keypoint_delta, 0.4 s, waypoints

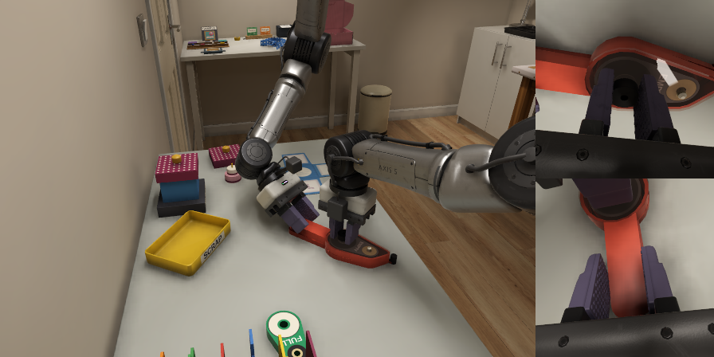R 63 483 678, 62 60 -50, -63 0 -78, 31. L 137 476 625, 0 100 0, 79 0 -62, 22. Base. Camera 519, -2 49 87, 100 3 0

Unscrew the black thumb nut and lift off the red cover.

R500500500480500476519500524 L499500500487500531514500469 B500500500
